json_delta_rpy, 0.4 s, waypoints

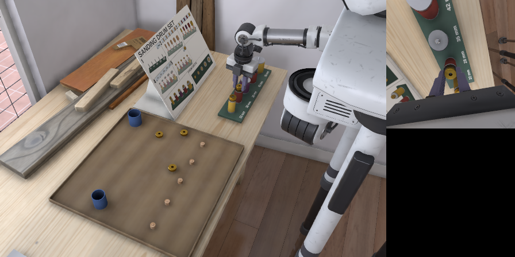R 543 -362 93, 0 0 -100, -99 11 0, 26. Base. Camera 195 713 952, 32 -63 -70, -89 -46 1

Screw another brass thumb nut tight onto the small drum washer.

{"arm": {"position": {"x": 1.0, "y": -0.5, "z": 0.0}, "rotation": {"roll": -0.2, "pitch": 0.1, "yaw": -55.7}, "grip": 0.00}}
